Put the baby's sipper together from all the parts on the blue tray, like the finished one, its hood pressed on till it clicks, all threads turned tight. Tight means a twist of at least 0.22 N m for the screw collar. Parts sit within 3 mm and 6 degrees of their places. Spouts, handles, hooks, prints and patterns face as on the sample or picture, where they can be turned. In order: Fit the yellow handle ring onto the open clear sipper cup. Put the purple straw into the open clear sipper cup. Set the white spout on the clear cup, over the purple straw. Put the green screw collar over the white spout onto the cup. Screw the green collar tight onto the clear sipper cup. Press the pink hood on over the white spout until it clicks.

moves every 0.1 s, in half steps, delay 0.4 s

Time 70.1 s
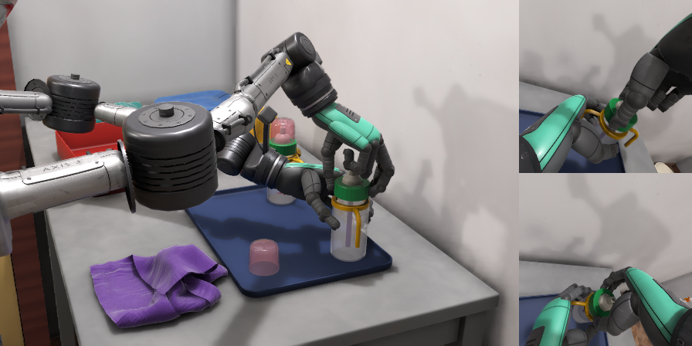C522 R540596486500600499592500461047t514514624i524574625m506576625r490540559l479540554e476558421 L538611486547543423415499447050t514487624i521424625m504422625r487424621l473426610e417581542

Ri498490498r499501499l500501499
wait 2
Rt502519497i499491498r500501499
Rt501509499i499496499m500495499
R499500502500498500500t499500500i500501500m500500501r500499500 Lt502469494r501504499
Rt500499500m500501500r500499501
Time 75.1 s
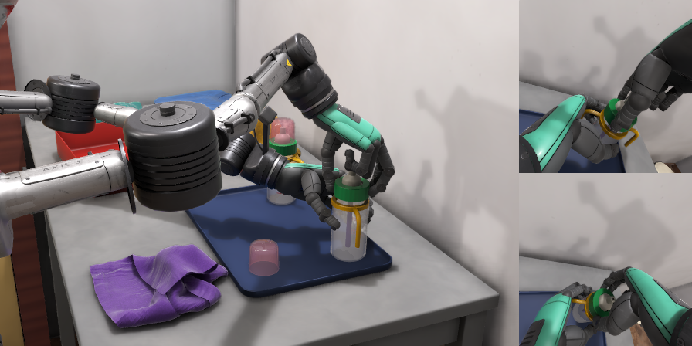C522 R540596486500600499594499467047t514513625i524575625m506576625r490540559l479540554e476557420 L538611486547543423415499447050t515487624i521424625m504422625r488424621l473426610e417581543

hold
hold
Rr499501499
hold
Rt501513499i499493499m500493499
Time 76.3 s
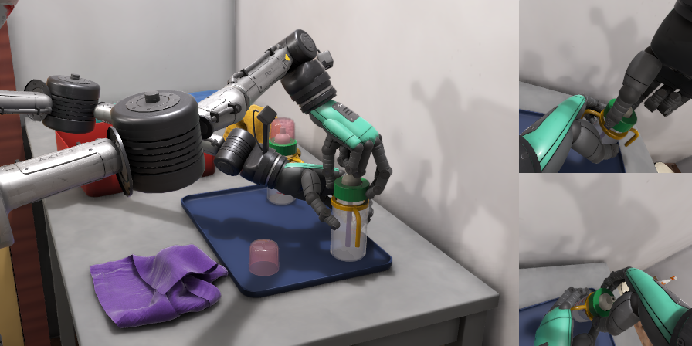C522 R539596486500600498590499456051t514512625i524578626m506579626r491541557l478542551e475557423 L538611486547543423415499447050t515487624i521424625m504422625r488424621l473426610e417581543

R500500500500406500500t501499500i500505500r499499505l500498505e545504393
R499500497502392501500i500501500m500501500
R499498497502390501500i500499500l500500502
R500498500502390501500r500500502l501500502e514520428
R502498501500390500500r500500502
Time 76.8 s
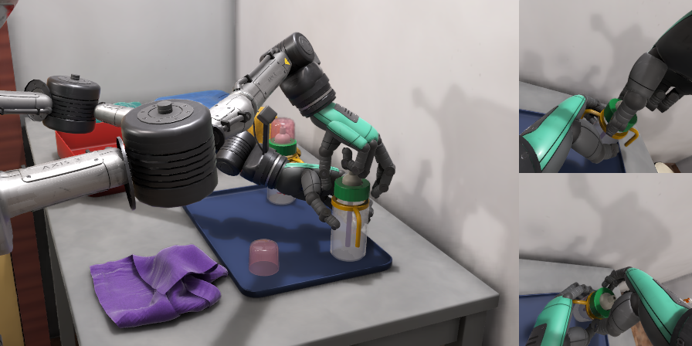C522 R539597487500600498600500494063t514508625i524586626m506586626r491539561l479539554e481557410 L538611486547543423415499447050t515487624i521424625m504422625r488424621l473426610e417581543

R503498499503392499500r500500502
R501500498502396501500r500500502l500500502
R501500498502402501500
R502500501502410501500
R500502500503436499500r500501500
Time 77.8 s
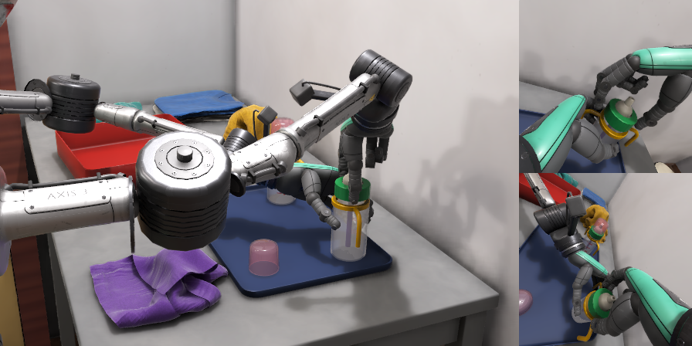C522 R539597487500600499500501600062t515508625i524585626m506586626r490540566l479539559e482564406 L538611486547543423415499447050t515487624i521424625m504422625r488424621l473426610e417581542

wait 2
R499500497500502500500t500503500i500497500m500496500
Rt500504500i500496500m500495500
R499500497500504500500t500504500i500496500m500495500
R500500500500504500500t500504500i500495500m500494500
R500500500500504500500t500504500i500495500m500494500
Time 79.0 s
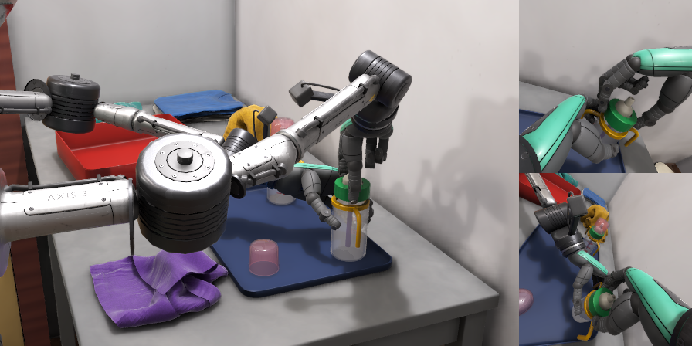C522 R539597486500600499505501600050t515512625i524577626m506577626r490540566l479539559e483564404 L538611486547543423415499447050t515487624i521424625m504422625r488424621l473426610e417581542

R500500500500606500500t501518498i499492498m500489498r500500497l501500497
R502500501502612501500t501520497i499490498m500488497
R502500501500614500500t501518497r500500497l501501497
R500500500500616500500i498490498r500500497
R500500500500608500500m499488497l500500498
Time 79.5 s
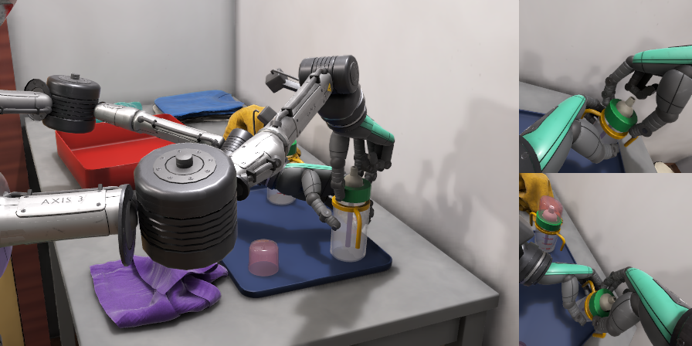C522 R539597486500600498576501565047t515514624i524575625m506577625r490540565l479539558e485561395 L538611486547543423415499447050t515488624i521424625m504422625r488424621l473426610e417581542

R500500500500598500500r500500497l500500498 Lm501510498r499503500
R498498499497586501500
R496498499497558501500r500501497l500501498
R496498499500526500500
hold
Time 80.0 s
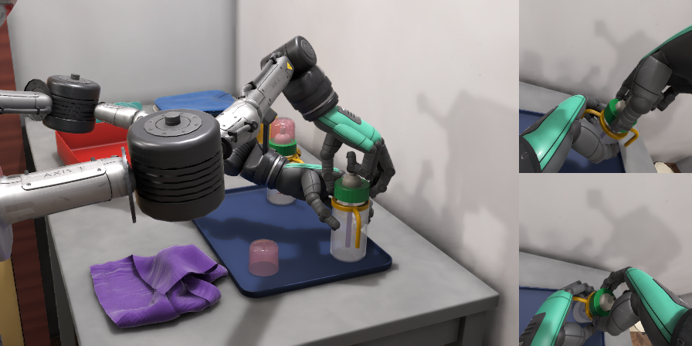C522 R540597486500600499596500473046t515514624i524574625m506576625r490540560l479540554e479558415 L538611486547543423415499447050t515488624i521424625m504422625r488424621l473426610e417581542

R498500499r500501498l500501498
hold
hold
Rt500511499i499494499m500493498
R497498501499498502500t500502500i500499500m500499500r500500501l500500501
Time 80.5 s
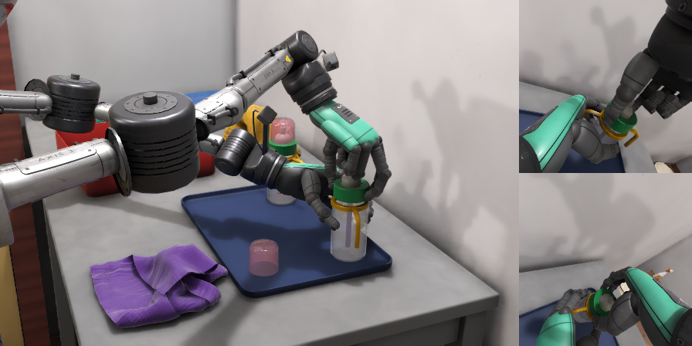C522 R539597486501600499586499449046t516514624i524574625m506576625r490541557l478541552e473558426 L538611486547543423415499448050t514488624i521424625m505422625r487424621l473426610e417581542

R497498501499496502500t500499500i500501500m500501500
Rt500499500i500501500m500501500
R499500502502494501500t500498500i500501500m500501500
R499500502502486501500t499497500i500502500m500502500
R500500500502456501500t499494500i499508500m500507500r500499502l500500501e536496438
R500500500500426500500t499497500i499509500m500508499r500499504l501497503
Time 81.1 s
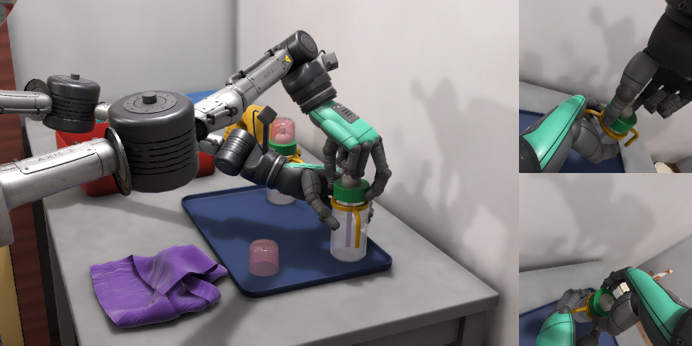C522 R539596486501600498586498450049t516513624i524576625m506578626r490542557l478542552e473558426 L538611486547543423415499447050t515488624i521424625m505422625r487424621l473426610e417581542

R499500497500404500500i499506500m500504500l501498504
R498500499501392503500i500501500l500499502
R498498499501386503500r500500502l500500502e525516408
R498500499502386501500 Lt502469494m499510498r501504500
R500498500503388499500r500500502
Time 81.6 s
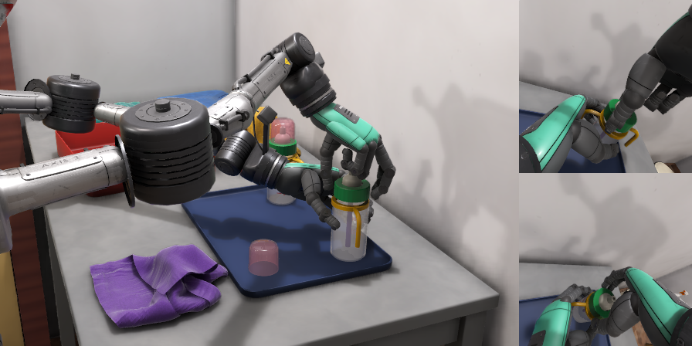C522 R539597486501600498599499485062t515508624i524585625m506586625r490541560l478540554e481558409 L538611486547543423415499447050t515488624i521424625m505422625r487424621l473426610e417581542

R502498501503392499500r500500502l500500502
R502498501502396501500
R500500500502402501500r500500502
R500500500502410501500r500500502l501500502
R499500502503442499500
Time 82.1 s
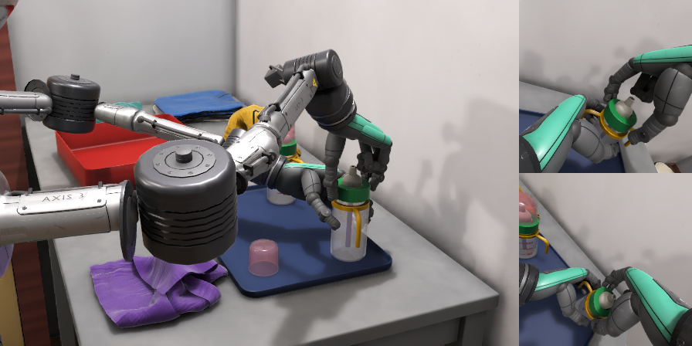C522 R539597486500600498573501569062t515508624i524585625m506585626r490541562l478539556e485563395 L538611486547543423415499447050t515487625i521424625m504422626r488424622l473426610e417581543

R499500502501476498500
hold
hold
R500500500500500500500
hold
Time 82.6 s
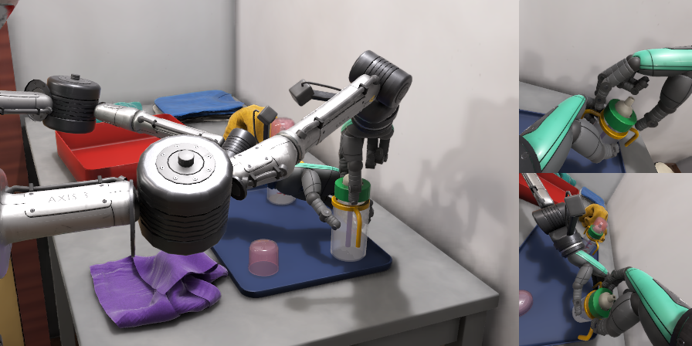C522 R538597487500600499501501600062t515508624i524585625m506585626r491541566l479539559e483564406 L538611486547543423415499447050t515487625i521424625m504422626r488424622l473426610e417581543

hold
R500500500500502500500t500505500i500495500m500495500
R501498503500504500500
R501498503500504500500t500505500i500495500m500495500
R500498500500504500500t500504500i500495500m500494500
Rt500499500i500495500m500494500
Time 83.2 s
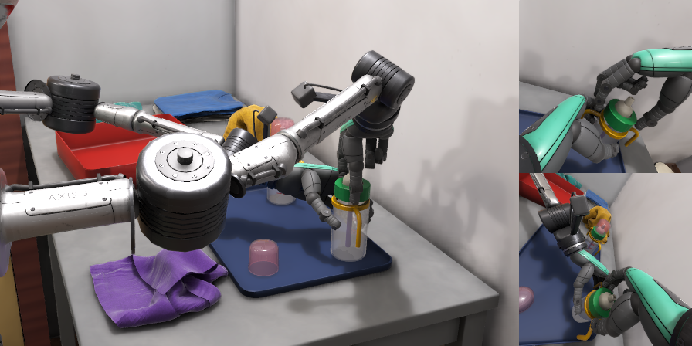C522 R539597486500600499500501600060t515509624i524584625m506584626r491541566l479539560e483564406 L538611486547543423415499447050t515487625i521424625m504422626r488424622l473426610e417581543

R500500500500510500500i500495500m500494500
R502500501500544500500i500495500m500500499e509500453
R501500498500578500500t501511499i500497499m500496498l500500499
R501500496500596500500t502521498i499495499m500492498r500500497l500500497
R500500500500600500500t502527495i499490498m500487497 Lt500469494r500505499
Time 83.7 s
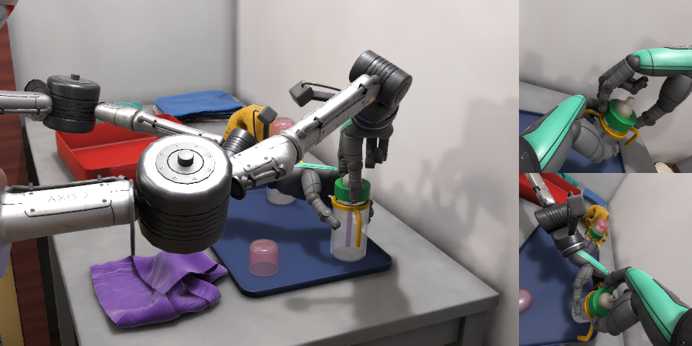C522 R539597487500600499505501600050t515511624i524576626m506576626r491541566l479539560e483565405 L538611486547543423415499447050t515487625i521424625m504422626r488424622l473426610e417581543

R501500503500604500500i498488498r499500497l501500497
R502500501500608500500t502525495i498486498m500485496r499500497l501501498e495470530
R500500500500600500500l501501498
R500500500500582500500r500500497l500500498
R500500500500564500500
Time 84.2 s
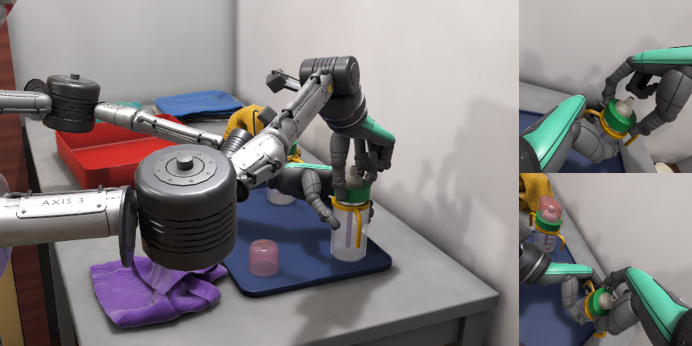C522 R539597486500600498576501565046t515515624i524576625m506577625r490541563l479539557e485562395 L538611486547543423415499447050t515487625i521424625m504422626r487424622l473426610e417581542

R500500500500552500500t506526495i498488497r500501497l500500498
R500500500500542500500
R499500502499532502500
R499500502499520502500r500501498l500501499
hold
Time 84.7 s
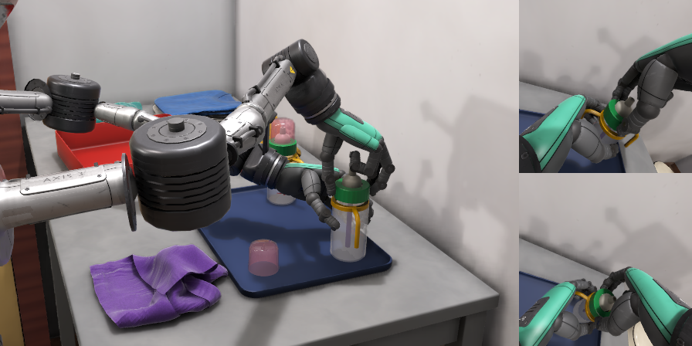C522 R540597486501600499600499501046t514514624i524575626m507576626r490541559l479540553e482558407 L538611486547543423415499448050t514487625i521424625m504422626r487424621l473426610e417581543

hold
R498500499500502500500t508526495m499485496r500501499l500501499
hold
hold
R500500500500504500500 Lt503469494m501510497
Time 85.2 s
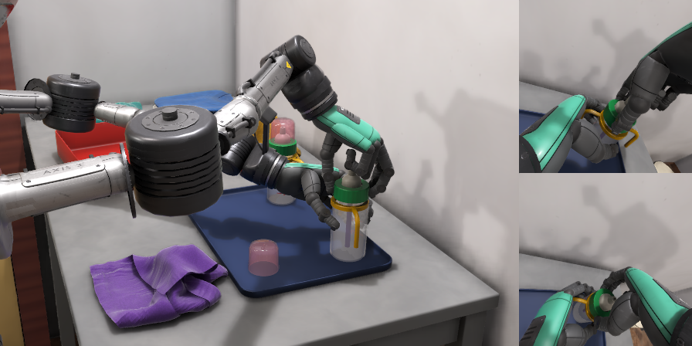C522 R539597486500600499599500486046t512514624i524574625m507576626r490542556l478541552e480558412 L538611486547543423415499448050t514487625i521424625m504422626r487424622l473426610e417581543

R500500500500514500500t509529493i498486497m499484495
R500500500500526500500t509530493m499483495
R500500500500530500500t510530493
R500500500500528500500t512530493
R500500500500520500500
Rt516531493e492492512
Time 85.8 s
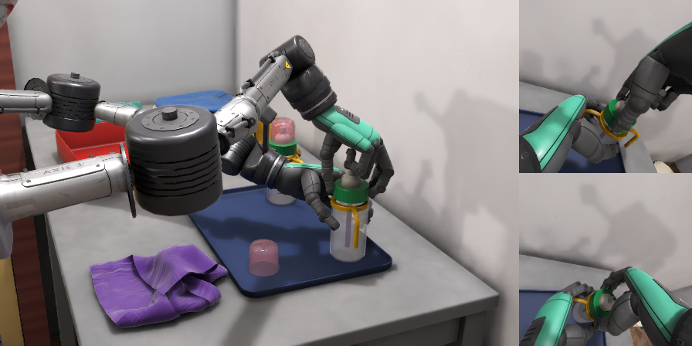C522 R539597486500600499598499480046t512514624i524574625m506577626r490543556l478542551e479558414 L538611486547543423415499448049t514487624i521424625m505422626r488424622l473426610e417581543

hold
Rt518531493 Lt505470494
hold
Rt520531492
hold
